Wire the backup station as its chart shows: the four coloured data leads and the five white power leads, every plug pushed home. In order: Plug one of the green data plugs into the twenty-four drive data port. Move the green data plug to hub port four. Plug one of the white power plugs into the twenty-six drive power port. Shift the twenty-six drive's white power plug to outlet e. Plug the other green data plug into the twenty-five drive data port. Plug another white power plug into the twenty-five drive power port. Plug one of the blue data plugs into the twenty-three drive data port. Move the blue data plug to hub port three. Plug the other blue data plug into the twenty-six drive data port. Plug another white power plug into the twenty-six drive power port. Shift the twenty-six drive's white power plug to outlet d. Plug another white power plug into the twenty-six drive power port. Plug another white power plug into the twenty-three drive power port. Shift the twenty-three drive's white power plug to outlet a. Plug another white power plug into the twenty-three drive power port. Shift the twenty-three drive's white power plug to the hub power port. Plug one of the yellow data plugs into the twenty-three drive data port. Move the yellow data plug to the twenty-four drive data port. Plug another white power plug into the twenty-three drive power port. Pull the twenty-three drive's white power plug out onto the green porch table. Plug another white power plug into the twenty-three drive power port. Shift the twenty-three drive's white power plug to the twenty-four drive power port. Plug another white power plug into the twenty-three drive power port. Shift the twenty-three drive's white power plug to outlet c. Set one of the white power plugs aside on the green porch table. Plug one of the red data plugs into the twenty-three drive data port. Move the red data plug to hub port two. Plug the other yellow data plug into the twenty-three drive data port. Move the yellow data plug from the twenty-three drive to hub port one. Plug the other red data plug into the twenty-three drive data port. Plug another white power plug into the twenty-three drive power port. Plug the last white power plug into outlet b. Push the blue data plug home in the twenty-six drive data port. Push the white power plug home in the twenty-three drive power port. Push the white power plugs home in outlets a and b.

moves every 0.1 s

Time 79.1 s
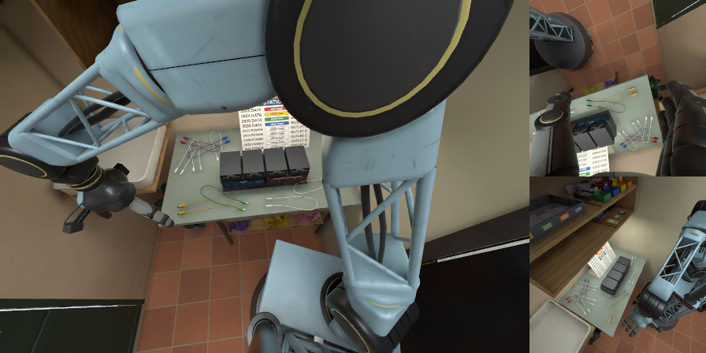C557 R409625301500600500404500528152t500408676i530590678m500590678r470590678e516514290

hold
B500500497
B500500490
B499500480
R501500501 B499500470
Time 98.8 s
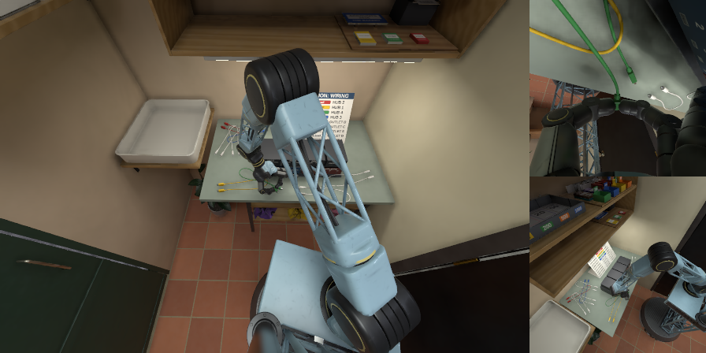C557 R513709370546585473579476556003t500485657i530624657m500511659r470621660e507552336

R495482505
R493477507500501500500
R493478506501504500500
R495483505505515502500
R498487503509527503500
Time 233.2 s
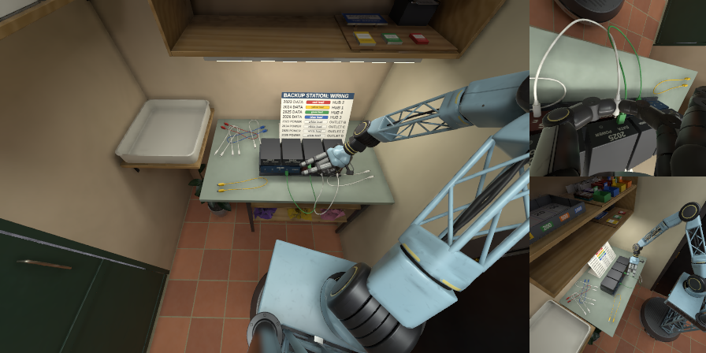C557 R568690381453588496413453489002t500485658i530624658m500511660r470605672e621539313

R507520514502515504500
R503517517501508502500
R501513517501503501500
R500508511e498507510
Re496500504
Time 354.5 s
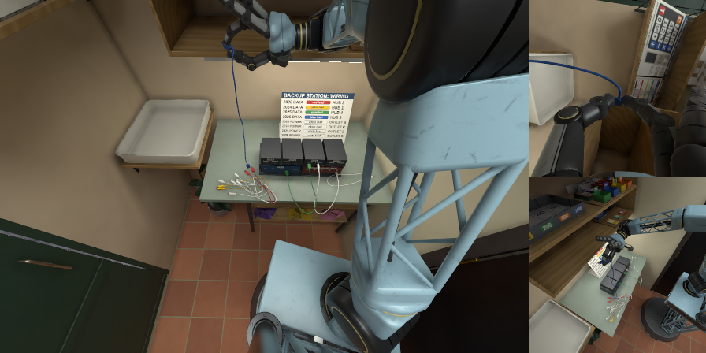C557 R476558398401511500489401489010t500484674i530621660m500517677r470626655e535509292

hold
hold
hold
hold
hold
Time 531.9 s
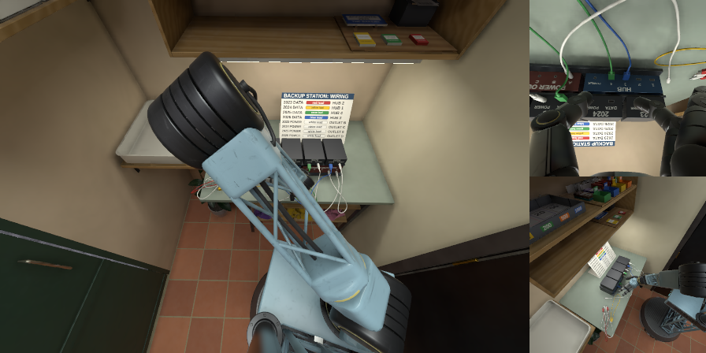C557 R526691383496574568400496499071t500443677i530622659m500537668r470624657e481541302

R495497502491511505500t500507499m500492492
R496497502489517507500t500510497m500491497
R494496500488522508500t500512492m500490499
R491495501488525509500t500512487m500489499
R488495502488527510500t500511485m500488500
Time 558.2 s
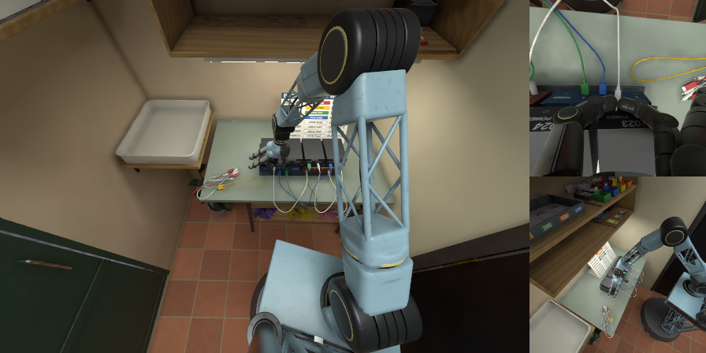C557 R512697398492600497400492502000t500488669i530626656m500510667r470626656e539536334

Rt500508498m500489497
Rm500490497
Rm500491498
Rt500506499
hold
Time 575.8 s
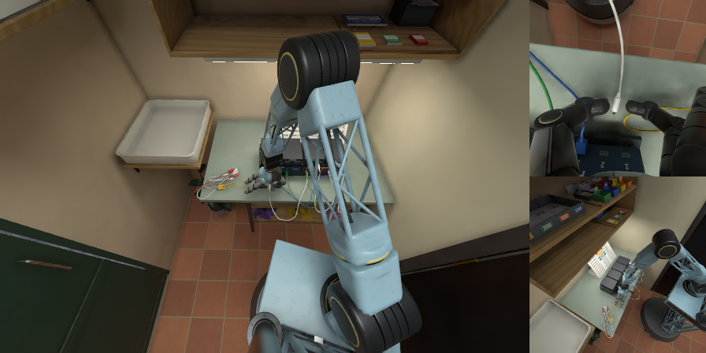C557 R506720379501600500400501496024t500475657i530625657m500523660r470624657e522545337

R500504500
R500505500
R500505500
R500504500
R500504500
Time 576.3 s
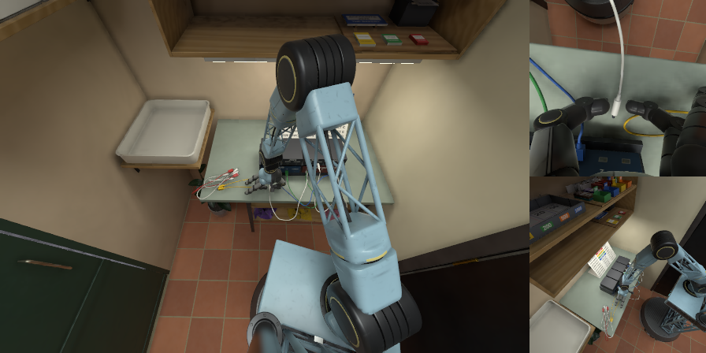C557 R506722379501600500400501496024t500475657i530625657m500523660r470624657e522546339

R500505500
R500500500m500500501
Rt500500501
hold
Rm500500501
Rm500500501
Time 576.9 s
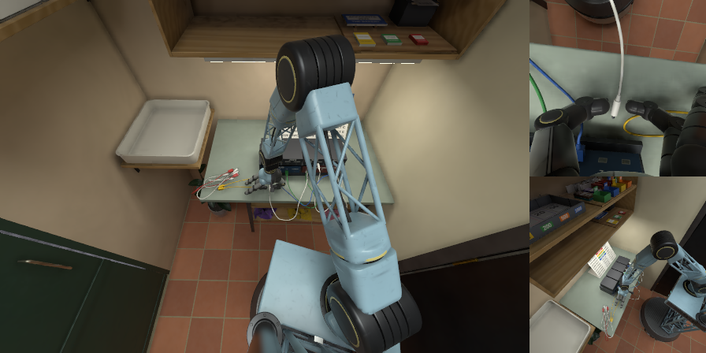C557 R505722379501600500400501496024t500475658i530625657m500522660r470624657e521547339

hold
Rt500501500m500499501
Rt500505500m500496500
Rm500495500
Rm500495500
R501500500t500503500m500496500
Rt500503500m500496500
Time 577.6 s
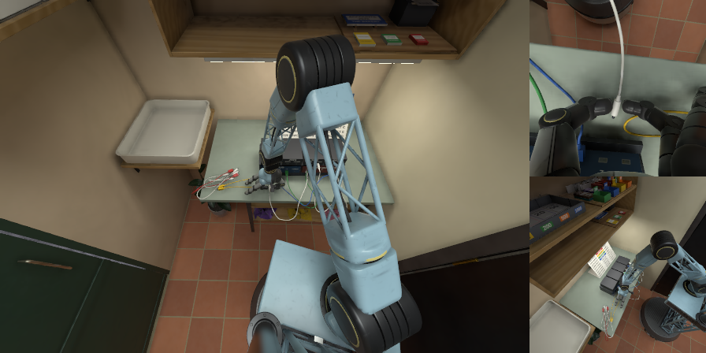C557 R506722379501600500400501496013t500480658i530625657m500516660r470624657e522546339

Rt500503500m500496500
R500501500t500504500m500496500
Rt500504500m500496500
Rt500501499m500497499
Rt500507495i500497502m500486492r500495504
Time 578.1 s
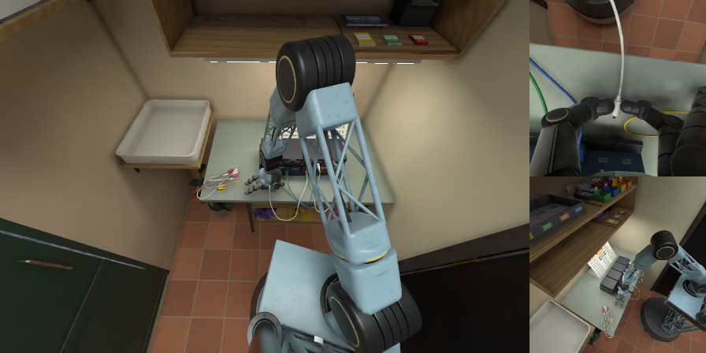C557 R506722379501600500400501496007t500483658i530625657m500513660r470624657e522546339

R500500500t500514491i500494506m500476484r500493506
R500500500t500517488i500493506m500473480r500493506
Rt500514491i500492506m500477485r500492506
Rt500516491i500492506m500476484r500492506
R501501500500499500500i500492506m500475483r500492506
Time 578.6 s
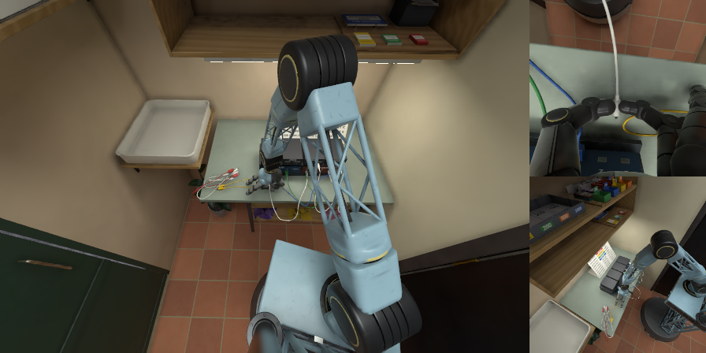C557 R505722379500600500400500496003t500485656i530618663m500511659r470618663e523546339

Rt500516491i500492506m500474482r500492506
R502501499500500499500
R501501499t500516490i500492506m500472479r500492505
Ri500492505r500492505
R501500500500500500500i500492505r500492505
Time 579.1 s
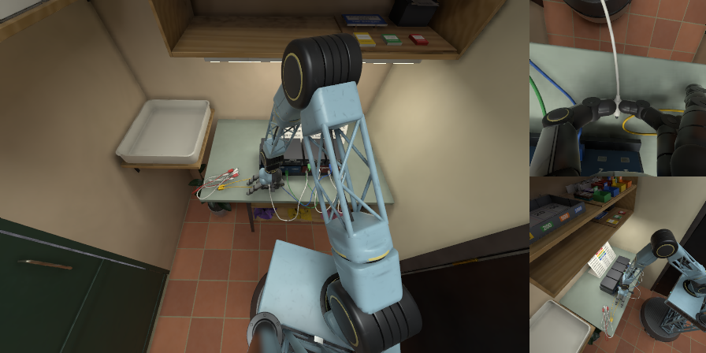C557 R505722379498600500400498495002t500486656i530614666m500511660r470613666e524546340

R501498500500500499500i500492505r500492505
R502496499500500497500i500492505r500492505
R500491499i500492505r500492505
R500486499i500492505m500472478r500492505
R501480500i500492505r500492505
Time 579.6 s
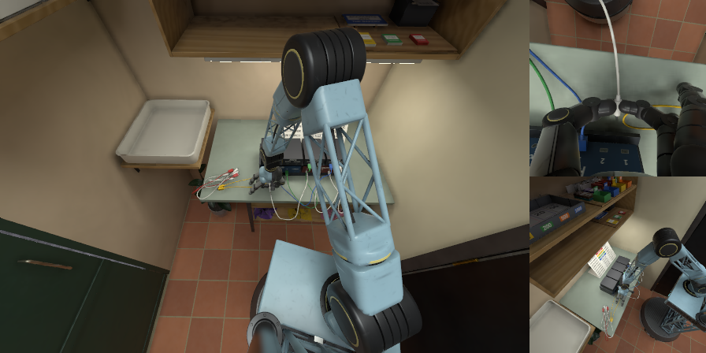C557 R505717378500600500400500495002t500486656i530603673m500511660r470602673e524543337

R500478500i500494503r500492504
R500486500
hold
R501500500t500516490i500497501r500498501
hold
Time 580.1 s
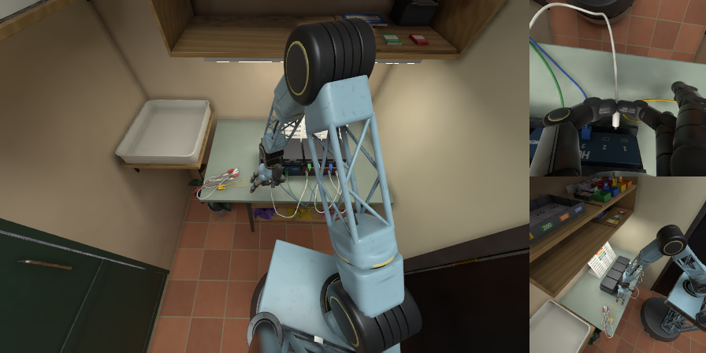C557 R505712378500600500400500495000t500487656i530596676m500508658r470595676e525539333

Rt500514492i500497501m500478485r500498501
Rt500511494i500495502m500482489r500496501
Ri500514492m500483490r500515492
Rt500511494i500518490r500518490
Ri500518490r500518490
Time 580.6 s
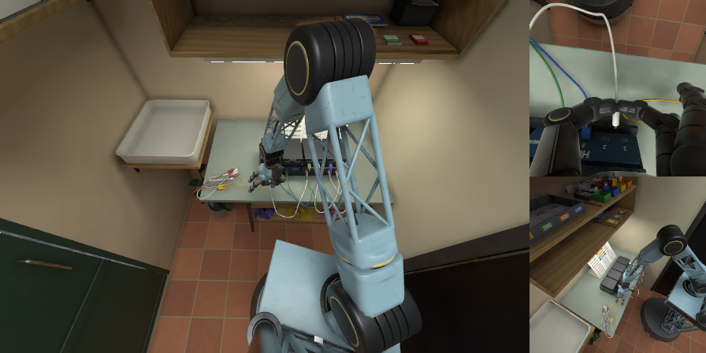C557 R505712379500600500400500495000t500487657i530607669m500508659r470607670e525539333

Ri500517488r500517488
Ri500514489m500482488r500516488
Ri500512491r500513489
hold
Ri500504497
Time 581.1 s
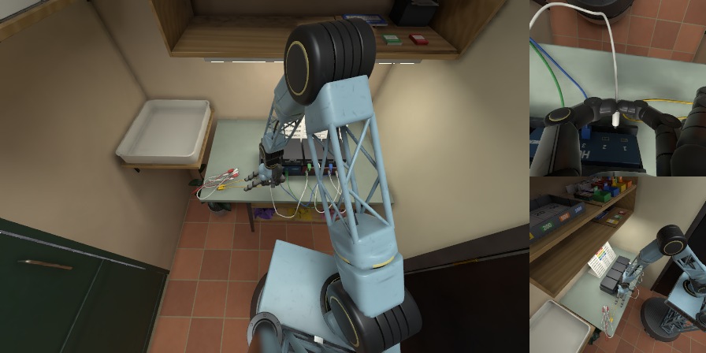C557 R505712379500600500400500495000t500488657i530625656m500508659r470622659e525539333

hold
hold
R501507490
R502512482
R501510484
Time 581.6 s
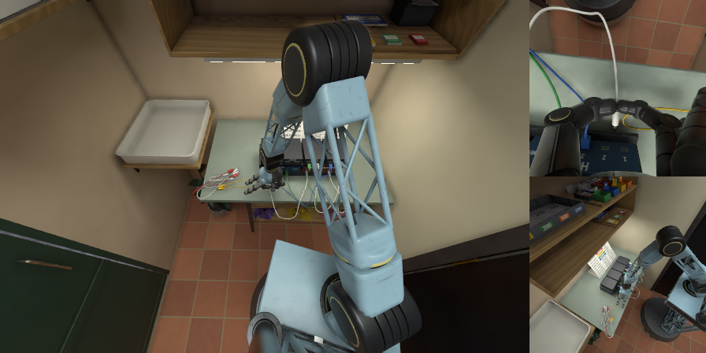C557 R506716374500600500400500495000t500488657i530626656m500508659r470621660e524540334

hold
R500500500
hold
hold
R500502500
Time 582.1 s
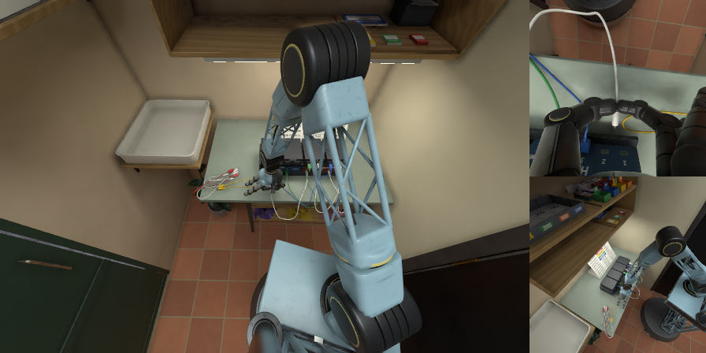C557 R506716374500600500400500495000t500487657i530626656m500508659r470621660e523540334

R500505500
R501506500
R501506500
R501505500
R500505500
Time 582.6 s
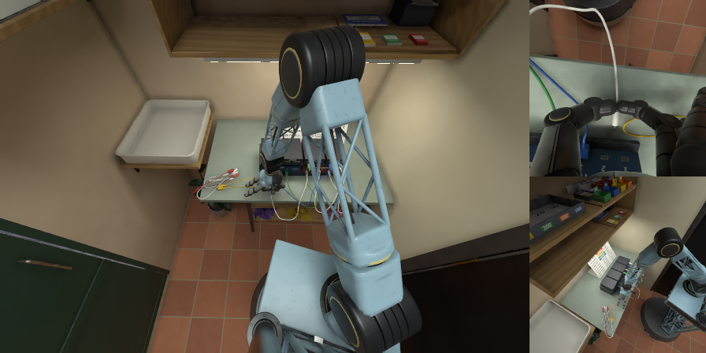C557 R506719374500600500400500495000t500487657i530626656m500508659r470621660e523542336

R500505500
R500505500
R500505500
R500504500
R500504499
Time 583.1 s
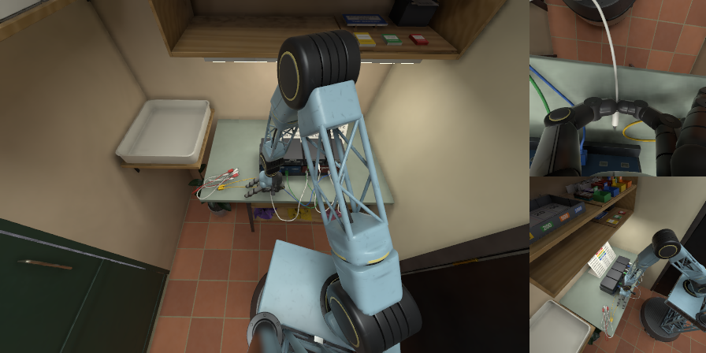C557 R506721374500600500400500495000t500487657i530626656m500508659r470621660e522544337

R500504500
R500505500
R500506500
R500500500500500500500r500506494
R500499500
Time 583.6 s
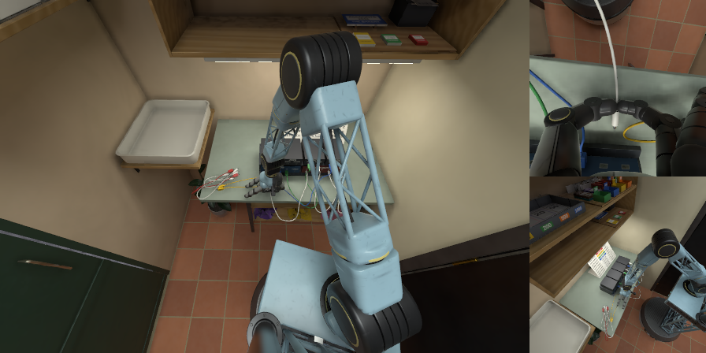C557 R506722374499600501400499495000t500487657i530626656m500508659r470622659e523545338

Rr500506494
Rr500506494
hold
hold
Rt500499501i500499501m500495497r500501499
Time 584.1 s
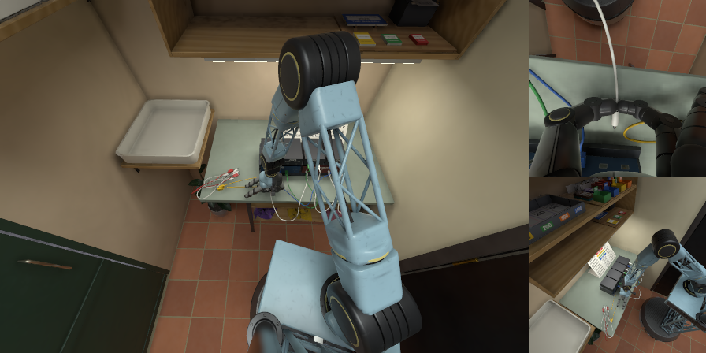C557 R506722374499600500400499495000t500487657i530626656m500508659r470624658e523545338

Rt500495501m500508501
R501500499t500491501m500513501
Rt500487501m500519501r500504497
Rt500490500m500511501r500504496
R500500500t500495500m500504500r500503497
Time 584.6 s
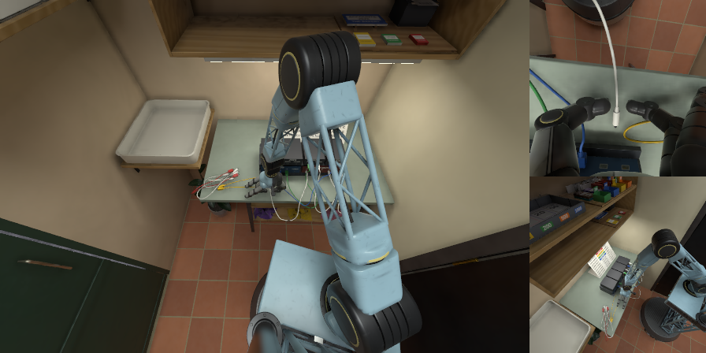C557 R506722374499600500400499495025t500476658i530625657m500524660r470626656e523545338

Rt500498500m500499500r500500499
Rr500499501
Rt500501500
Rt500501500
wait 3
R500495502500500499500
R500489505
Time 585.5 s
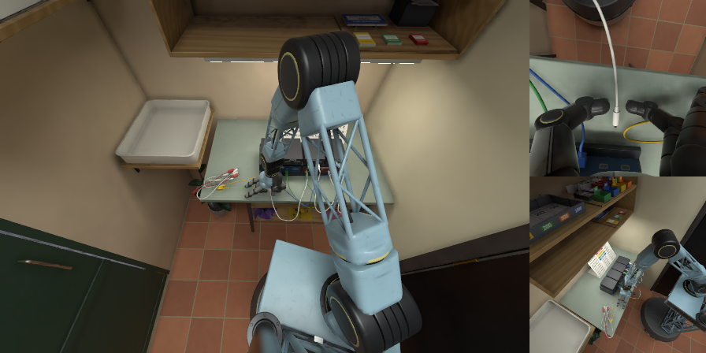C557 R506722374500600500400500495024t500476658i530625657m500522660r470625656e522544337

R499481509500500499500
R499476512
R499481510
R500492505
hold
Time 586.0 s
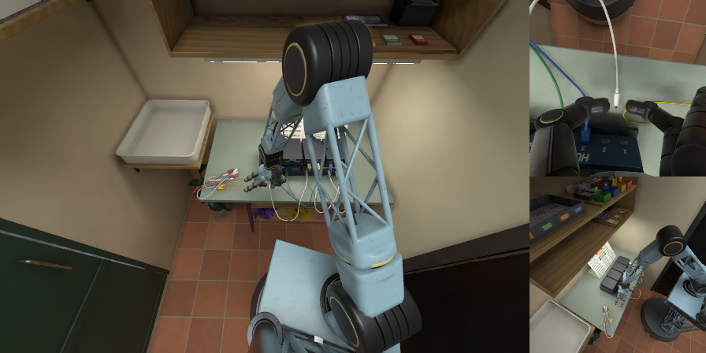C557 R505713378501600500400501495024t500476658i530625657m500522660r470625656e524540334

hold
hold
hold
R500502500
R500504501
R501505502
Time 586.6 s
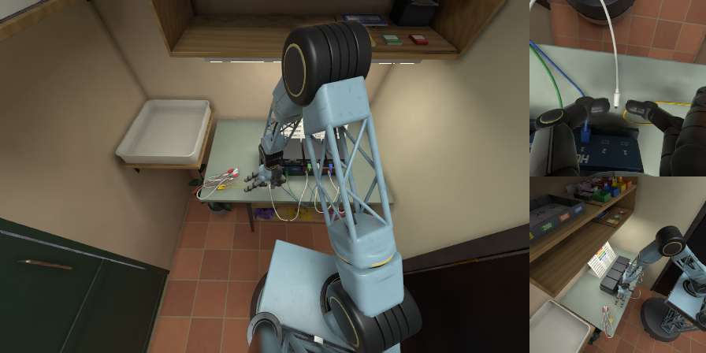C557 R505714378501600500400501495024t500476658i530625657m500522660r470625656e524540334

R501505502
R501506502499501501500
R500506502
R501506502
R500505501
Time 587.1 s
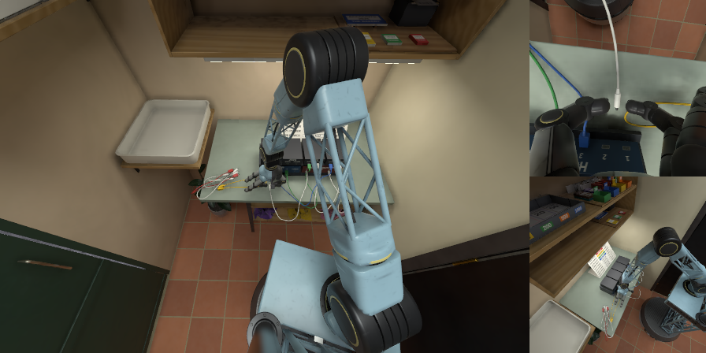C557 R506717379500600499400500496024t500476658i530625657m500522660r470625656e525543337

R500505500
R500505500
R500505500
R500504500
R500504500
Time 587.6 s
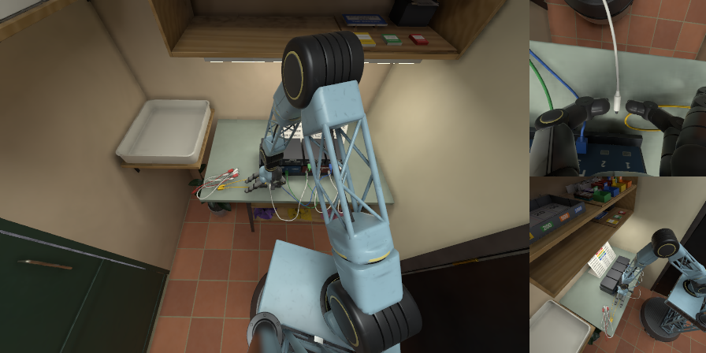C557 R506720380500600499400500496024t500476658i530625657m500522660r470625656e524545339

R500505500
R500505500
R500505500
R500504500
R500504500
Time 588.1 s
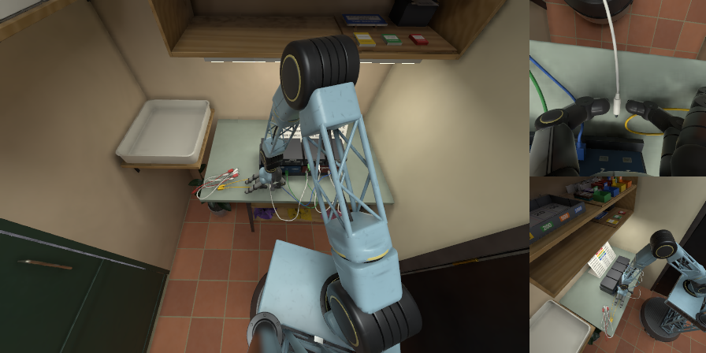C557 R506722380500600499400500496023t500476658i530625657m500522660r470625656e524547340

R500505500
R500500500
hold
Rm500500501
R501500499
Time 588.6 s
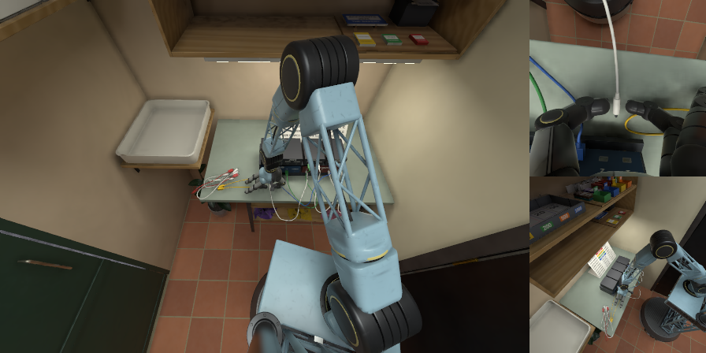C557 R506722380500600499400500496023t500476658i530625657m500522660r470625656e524547340

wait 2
Rt500503500m500497500
Rt500505500m500495500
hold
Rt500504500m500495500
Rt500503500m500495500
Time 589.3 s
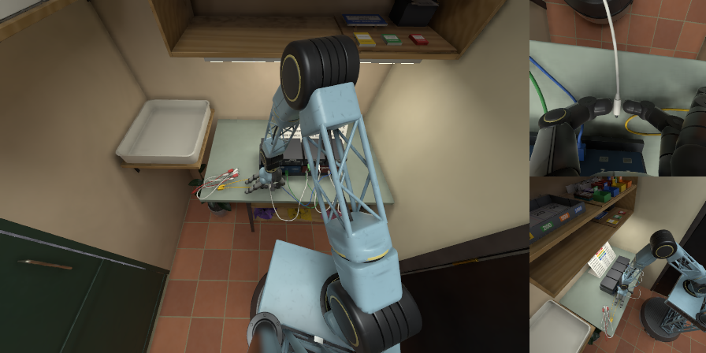C557 R506722380500600499400500496014t500480658i530625657m500517660r470625656e524547340

R500501500t500503500m500495500
Rt500503500m500495500
Rt500504500m500495500
Rt500502499i500499501m500496498r500499501
Rt500509495i500496503m500485491r500494505
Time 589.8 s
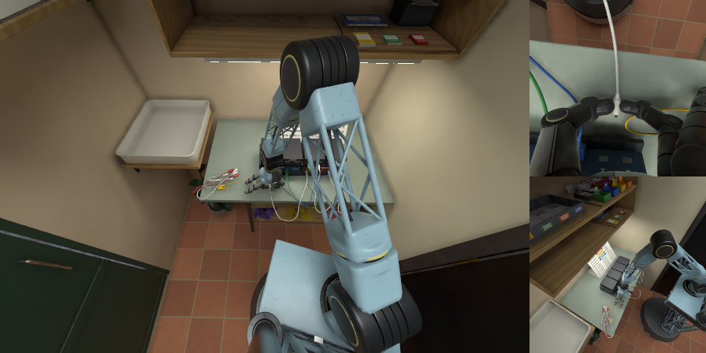C557 R506722380500600499400500496007t500483658i530625657m500513660r470625656e524547340

R500501500t500515490i500492506m500475482r500493506
R500500500t500517488i500492507m500473480r500493506
Rt500518489i500492506m500473481r500492506
Ri500492506m500473482r500492506
Ri500490507r500492506
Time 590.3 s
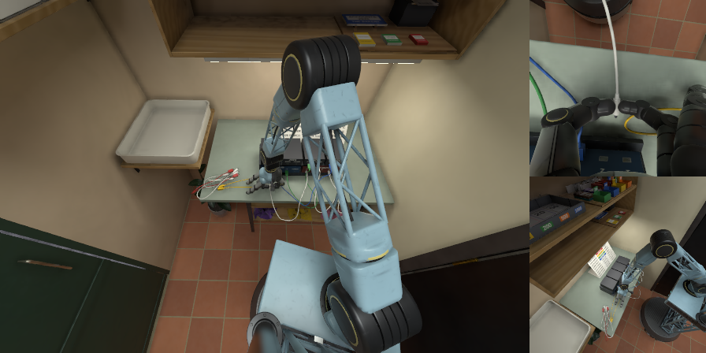C557 R505722380499600499400499496003t500485657i530616664m500511659r470618663e525547340

Ri500492506m500473481r500492506
Rt500515491m500476484r500492505
Rt500513492i500496503m500479486r500492505
R502502500t500511494i500498501m500482489r500492505
R502501500t500509495i500499500m500485491r500492505
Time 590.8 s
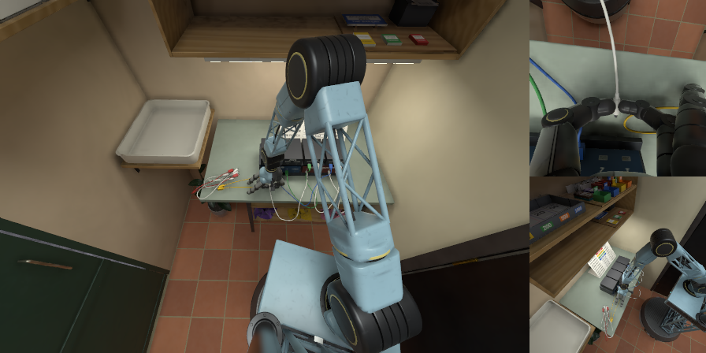C557 R505722380498600499400498496003t500485657i530612667m500511659r470613666e527546341

Rt500507497i500501499m500489494
Rt500504498i500503498m500492496r500496503
Rt500502499i500505496m500496498r500499501
Ri500506495r500502499
Ri500506495r500503498
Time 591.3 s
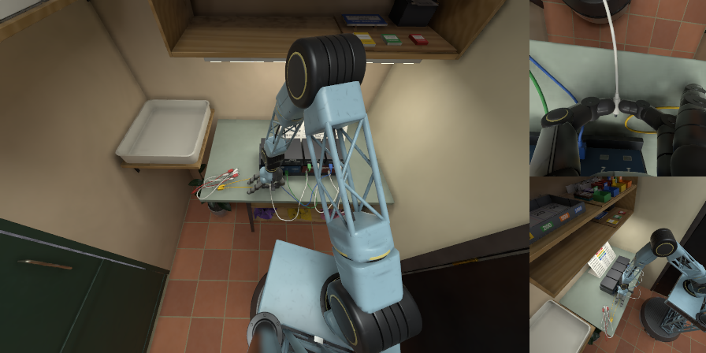C557 R506722380498600499400498496004t500484658i530614666m500511660r470613666e526546340

Rr500503498
R500499500500500500500i500506495
R499496500500500499500
R500492500500500498500r500501499
R498487500
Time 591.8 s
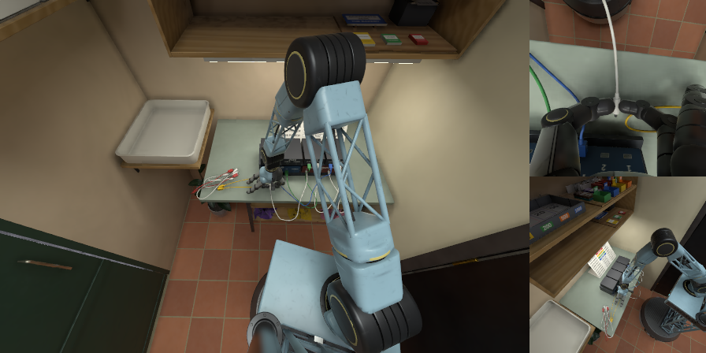C557 R505720380499600499400499496004t500484658i530616665m500511660r470616664e525545339

R499482500
R501478500
R500481500
R500490499500500499500
R500498500
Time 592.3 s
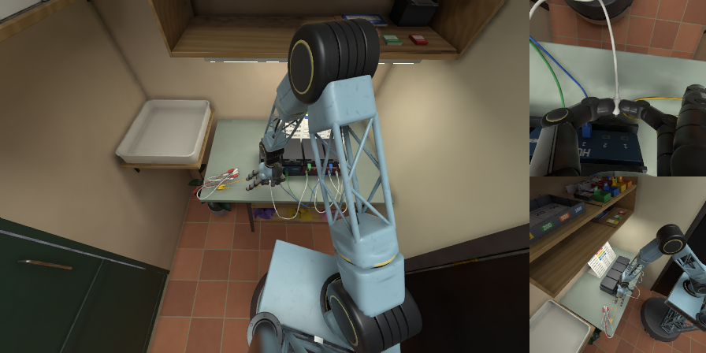C557 R505712380500600500400500496004t500484658i530616665m500511660r470617663e526539334

hold
hold
hold
Ri500507494r500509492
hold
Rr500508493
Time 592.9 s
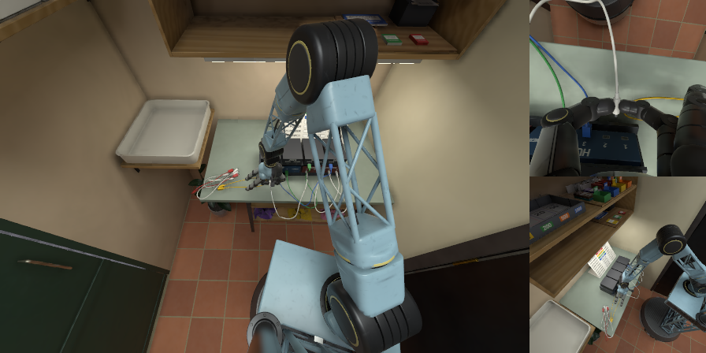C557 R505712380500600500400500496004t500484658i530618663m500511660r470623658e526539334

Ri500506494
Ri500506494
Ri500506494
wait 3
R500501500
R500503500
R500505500
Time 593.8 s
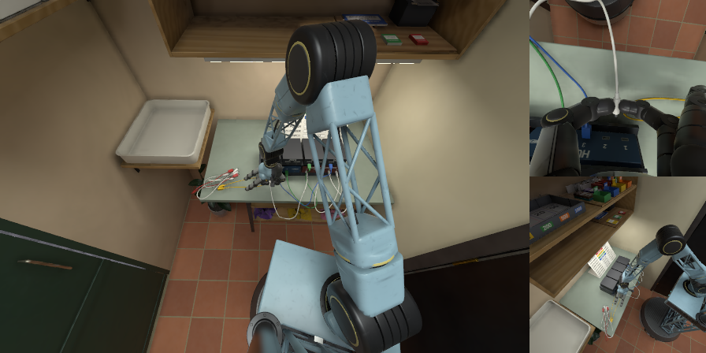C557 R505713380500600499400500496004t500484658i530620661m500511660r470626655e526540334

R500506500
R500506500
R501506500
R501506500
R500506500
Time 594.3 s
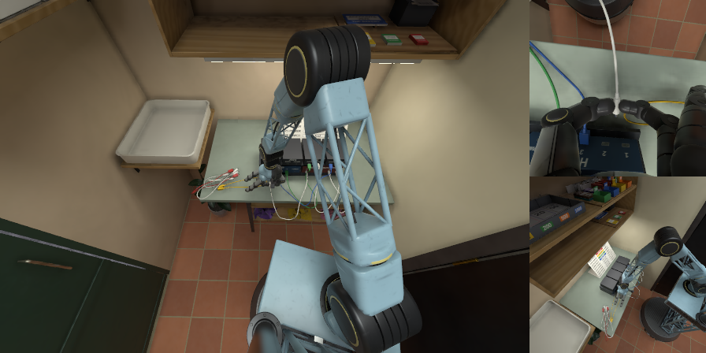C557 R506716380500600499400500496004t500484658i530620661m500511660r470626655e525542336

R500506500
R500506500
R500505500
R500504500
R500504500
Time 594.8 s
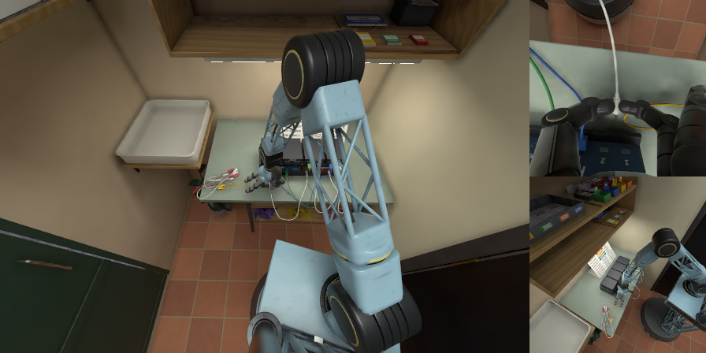C557 R505719380500600499400500496004t500484658i530620661m500511660r470626655e524544338

R500505500
R500505499
R500505499
R501505500
R501505500
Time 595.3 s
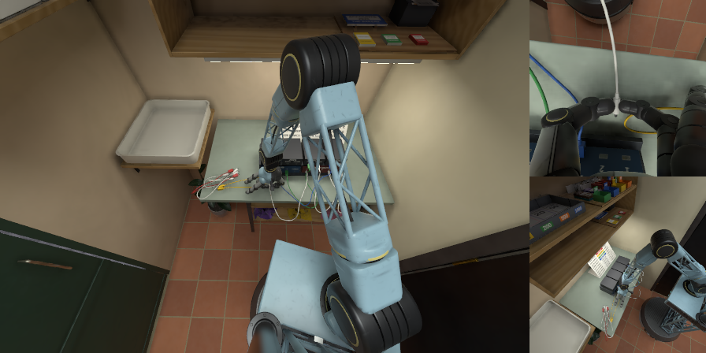C557 R506722380500600500400500496004t500484658i530620661m500511660r470626655e524546339

R500504500
R500504499
R500500500
Ri500506494
hold
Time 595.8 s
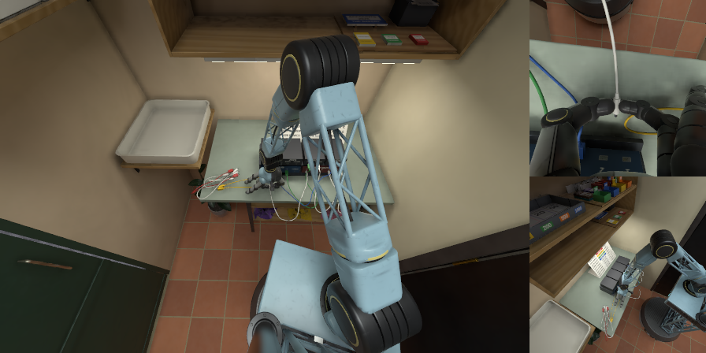C557 R505722380500600500400500496005t500483657i530620661m500511660r470626655e524547340

hold
Ri500506494
hold
Rt500502499i500505496m500497498
Rt500501500i500501499m500499500
Rt500499500i500499501m500501500
Ri500498502
Rt500498500i500498502m500501500
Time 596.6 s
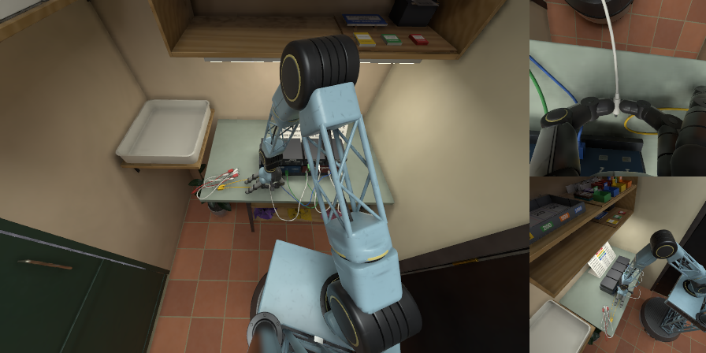C557 R505722380500600500400500496007t500483658i530622660m500512660r470626655e524547340

Ri500499501m500501500
Rt500496500m500504500
Rt500495500m500505500
Rm500504500
Rt500499500m500502500
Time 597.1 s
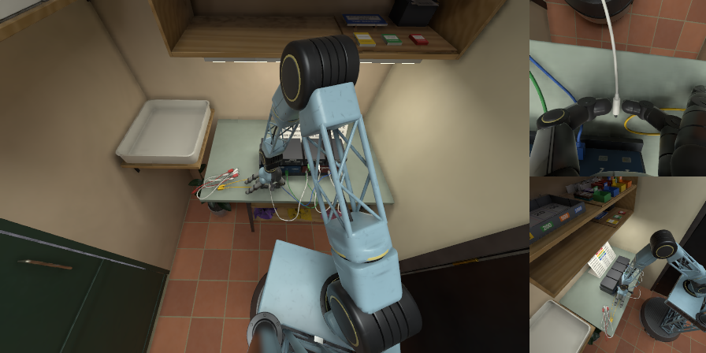C557 R505722380500600500400500496015t500478658i530621661m500517660r470626655e524547340

Rt500501500
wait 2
Rt500503500i500504496m500498500r500499502
Rt500505500m500495500
hold
Rt500504500m500495500
Rt500501500m500495500
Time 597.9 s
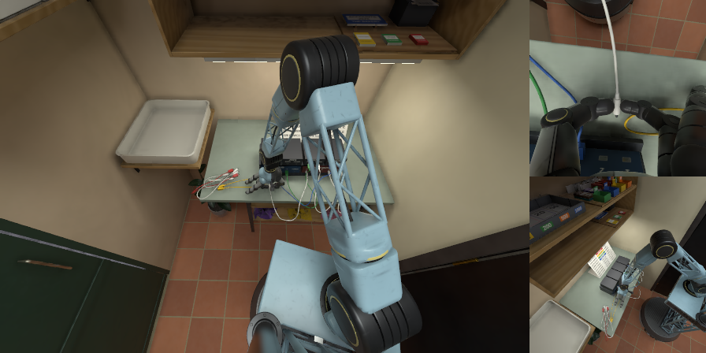C557 R505722380500600500400500496007t500483658i530621661m500513660r470624658e524547340

Rt500503498i500503497m500493496r500499500
Rt500510493i500499500m500482488r500497503
Rt500517489i500496503m500474480r500494505
R500501499i500494505m500475482r500493506
Rt500515491i500494505m500477485r500492506
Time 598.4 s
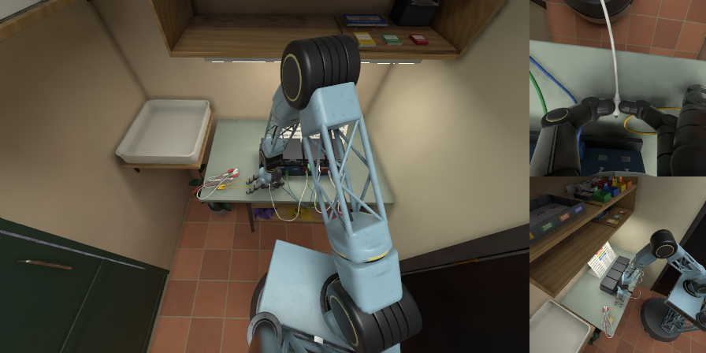C557 R505722380500600500400500496003t500484657i530617664m500511659r470619662e524547340

R501501500500500500500t500514492r500492506
Ri500495504
R502502500r500493505
hold
hold
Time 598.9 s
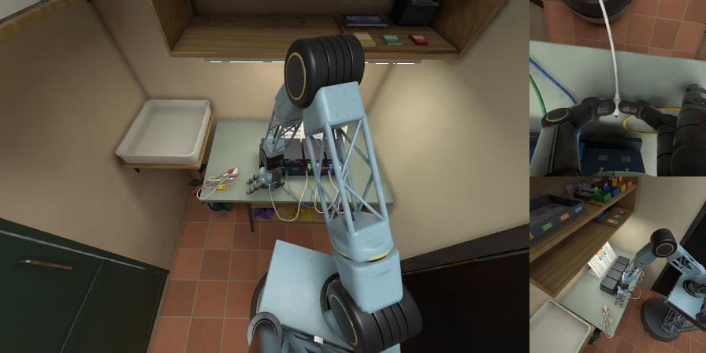C557 R505722380498600500400498496003t500484657i530615666m500511659r470615665e526546341

R501498500500500499500
R501495500500500498500
R501490500i500497502r500494504
R500485500
R500480500r500496502
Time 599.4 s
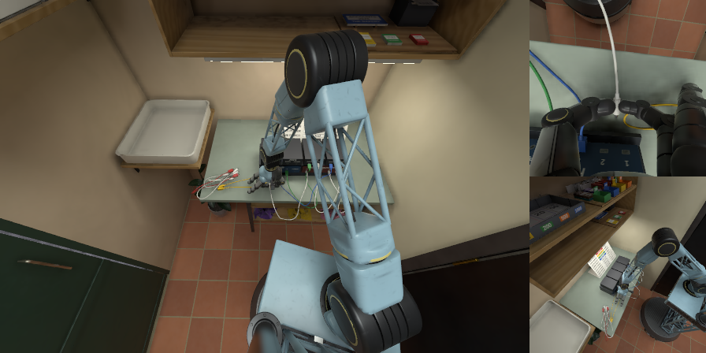C557 R506718380499600500400499496003t500484657i530609670m500511659r470609670e526544338

R501479500500500499500
R500485500t500515491m500475483r500496502
Rt500517490m500474482r500495503
Ri500502498r500494503
Rm500473481
